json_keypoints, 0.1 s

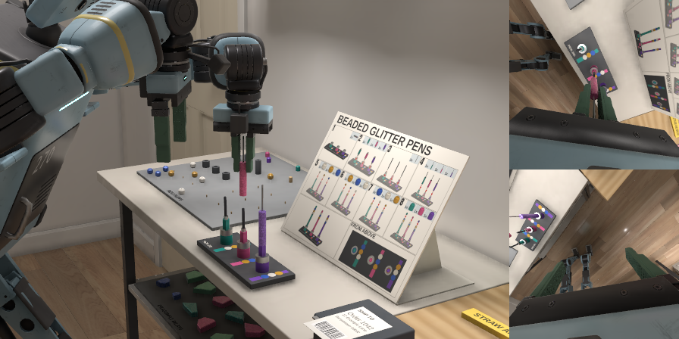R 424 -289 1133, 0 0 -100, 0 -100 0, 110. L 500 13 1008, 0 0 -100, 100 -10 0, 14. Base. Camera 688 -1443 1454, -11 95 -30, 99 11 0
{"right": {"points": [424.3, -289.6, 1253.0, 424.4, -224.3, 1133.2, 424.5, -354.3, 1132.9]}, "left": {"points": [499.8, 13.2, 1128.3, 516.5, 11.2, 1008.2, 482.5, 14.5, 1008.3]}, "base": [0.0, 0.0, 0.000]}

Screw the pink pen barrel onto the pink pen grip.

{"right": {"points": [424.1, -288.8, 1253.5, 424.4, -223.4, 1133.7, 424.5, -353.4, 1133.3]}, "left": {"points": [502.3, 4.1, 1119.2, 517.8, 1.9, 999.3, 487.3, 4.5, 999.2]}}
